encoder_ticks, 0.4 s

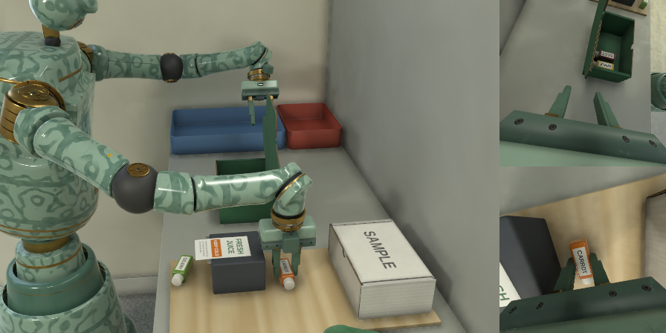R joints 80 44 -70 58 111 -103 -48, 608 -393 34, -1 6 -100, 100 4 -1, 28. L joints 84 33 -58 62 132 -107 -32, 633 188 163, -1 -58 -82, -100 1 0, 44. Torso joints 249. Base. Camera 438 -1324 714, 9 90 -42, 99 -11 -1
2961,2549,1249,2709,3306,876,1500,28,3008,2421,1391,2749,3554,835,1687,44,249,0,0,2048

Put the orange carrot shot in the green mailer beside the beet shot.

2963,2550,1249,2712,3309,870,1504,25,3008,2421,1391,2749,3554,835,1687,44,249,0,0,2048
